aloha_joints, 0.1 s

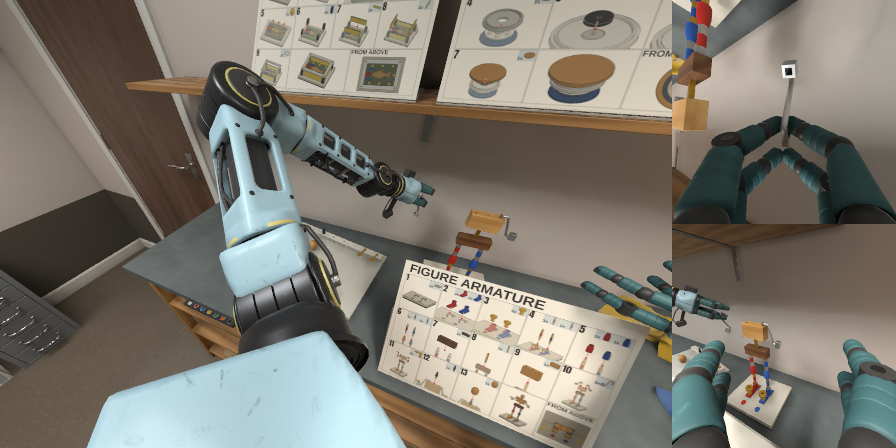R joints 68 -2 -53 42 -55 45 -167, 642 164 337, 21 98 -8, 98 -21 0, 112, tips 19 -66 131, 19 66 131, -19 66 131, -19 -66 131. L joints 16 128 -46 117 -14 -14 46, 495 552 313, 87 23 -44, -25 97 0, 0, tips 19 6 130, 19 -7 131, -19 -8 130, -19 5 130. Torso joints 799. Base. Head 72 38. Camera 80 84 652, 24 75 -62, 95 -30 0
[0.276, 2.230, -0.802, 2.043, -0.236, -0.252, 0.809, 0.00, 0.019, 0.006, 0.130, 0.019, -0.007, 0.131, -0.019, -0.008, 0.130, -0.019, 0.005, 0.130, 1.195, -0.028, -0.928, 0.733, -0.954, 0.789, -2.908, 1.00, 0.019, -0.066, 0.131, 0.019, 0.066, 0.131, -0.019, 0.066, 0.131, -0.019, -0.066, 0.131, 0.799, 0.000, 0.000, 0.000, 1.264, 0.668]

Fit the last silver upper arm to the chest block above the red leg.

[0.472, 2.038, -0.795, 1.849, -0.417, 0.198, 0.688, 0.00, 0.019, 0.004, 0.129, 0.019, -0.003, 0.129, -0.019, -0.005, 0.128, -0.019, 0.001, 0.129, 1.195, -0.030, -0.927, 0.729, -0.953, 0.790, -2.911, 1.00, 0.019, -0.066, 0.131, 0.019, 0.066, 0.131, -0.019, 0.066, 0.131, -0.019, -0.066, 0.131, 0.799, 0.000, 0.000, 0.000, 1.264, 0.669]
